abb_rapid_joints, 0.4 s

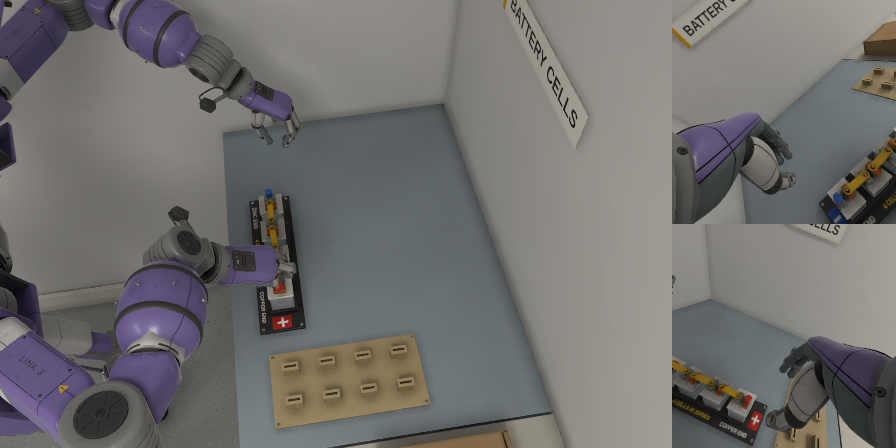R joints 134 62 -117 135 -131 66 -76, 461 -165 236, 7 24 -97, 97 -25 1, 60, tips 15 9 124, 24 84 125, 6 84 125, -10 40 66. L joints 131 42 -114 96 78 -44 38, 594 123 243, 0 0 -100, -91 42 0, 18, tips 15 -30 124, 23 -63 125, 6 -63 126, -10 -40 66. Torso joints 440. Base. Camera 403 -752 1179, 19 55 -82, 92 -38 -4
T_ROB_R: MoveAbsJ [134.4,61.9,-117.4,135.5,-131.3,65.7,-75.7], vmax, fine, tool0;
T_ROB_R: g_MoveTo 59.8;
T_ROB_R: Set_thumb [14.8,9.1,124.3];
T_ROB_R: Set_index [23.6,83.8,125.2];
T_ROB_R: Set_middle [6.2,84.0,125.1];
T_ROB_R: Set_ring [-9.9,40.0,65.9];
T_ROB_L: MoveAbsJ [131.1,41.6,-114.1,96.3,78.4,-44.1,38.0], vmax, fine, tool0;
T_ROB_L: g_MoveTo 18.0;
T_ROB_L: Set_thumb [15.1,-30.0,124.1];
T_ROB_L: Set_index [23.3,-63.0,125.4];
T_ROB_L: Set_middle [6.0,-63.0,125.7];
T_ROB_L: Set_ring [-9.7,-40.0,65.8];
Set_torso [440.2];
Set_base [0.0,0.0,0.0];

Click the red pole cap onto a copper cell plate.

Stop;
